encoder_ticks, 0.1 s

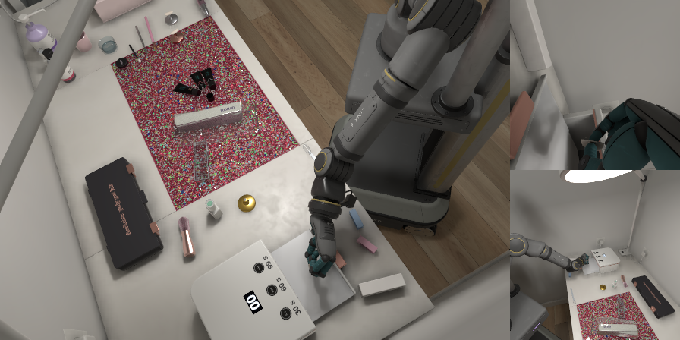R joints -101 53 -30 95 -23 -43 3, 159 613 812, 33 61 -72, -46 77 44, 0, tips 15 30 90, 16 43 92, 5 37 55. Torso joints 464. Camera 114 765 1602, 25 -38 -89, -94 -30 -14
902,2649,1705,3133,1788,1554,2086,0,15,30,90,16,43,92,5,37,55,464

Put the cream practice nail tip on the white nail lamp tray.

908,2688,1708,3091,1803,1554,2072,0,16,35,88,17,39,90,5,37,54,464
